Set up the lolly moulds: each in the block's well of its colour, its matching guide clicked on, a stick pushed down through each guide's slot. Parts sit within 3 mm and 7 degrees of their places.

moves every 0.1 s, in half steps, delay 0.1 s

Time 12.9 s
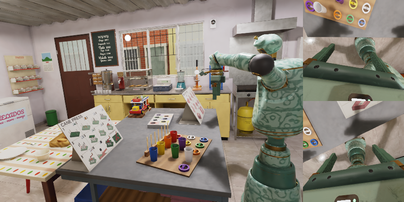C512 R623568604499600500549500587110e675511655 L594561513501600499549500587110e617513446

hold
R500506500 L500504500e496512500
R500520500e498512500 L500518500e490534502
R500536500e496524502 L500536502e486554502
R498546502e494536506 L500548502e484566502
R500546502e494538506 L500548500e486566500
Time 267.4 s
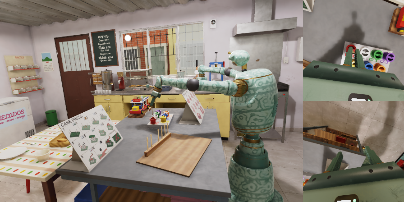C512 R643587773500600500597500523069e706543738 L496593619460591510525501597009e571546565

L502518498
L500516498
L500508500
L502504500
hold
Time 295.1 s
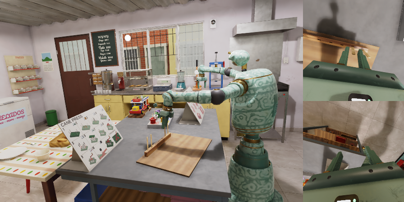C512 R643587773500600500597500523069e706543738 L518615545482598510551500586027e594558511

hold
L500500498500500500473
hold
L500498500
hold
L502496500
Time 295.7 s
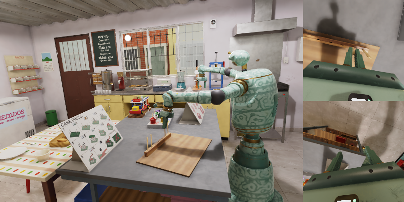C512 R643587773500600500597500523069e706543738 L518615545482598510551500586009e594558511

L502484500
L500466500
L502440500
L502418506
L503416528500498500500
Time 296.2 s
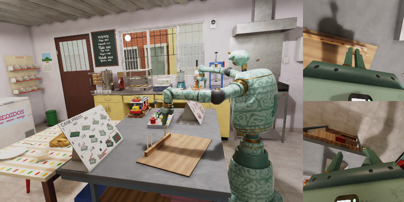C512 R643587773500600500597500523069e706543738 L518607545482598511551500586009e594557511

L504428554500494498500
Re500500502 L504458578500492498500e471478535
L503482596500490500500
L505490600500488500500
L505494600500490500500
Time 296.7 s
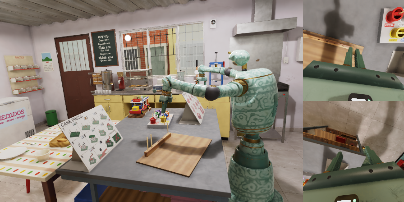C512 R643587773500600500597500523069e706543738 L518592562481598509546500589009e587553519

L503494600500490500500
Re502500500 L505494600502490500500e468478559
L505494600502490500500
L505492600502490500500
L505494600500490500500
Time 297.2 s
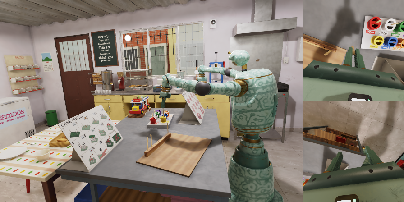C512 R643587773500600500597500524069e706543738 L518591590481598507536500593009e578548535

L505494600500490500500
L505494598502490500500
L505494590502490500500
L504494566500492502500
L503496540500496502500
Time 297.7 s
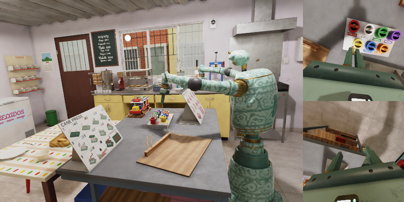C512 R643587773500600500597500523069e706543738 L519590617481598505527500596009e572544557

L501498518
hold
hold
hold
hold
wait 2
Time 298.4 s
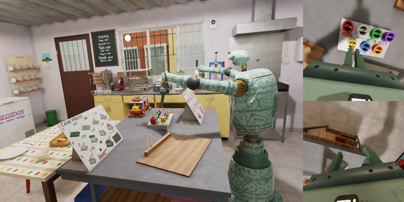C512 R643587773500600500597500523069e706543738 L519589623480598505525500597009e572543562

L502498498
hold
L500498498
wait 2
L502506500
L502514500
L502520500500498500500
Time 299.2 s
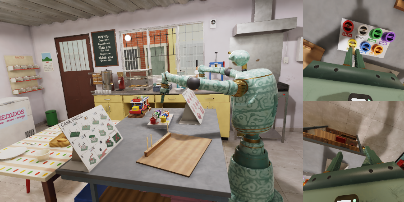C512 R643587773500600500597500523069e706543738 L519590623480598505525500597009e572543562

L502520500
L500518500
L500516498
L502516498
L502516500
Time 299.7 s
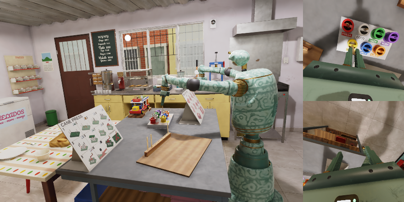C512 R643587773500600500597500523069e706543738 L519595623480598505524500597009e571546562

L500510500
hold
hold
L502518500
L502538500
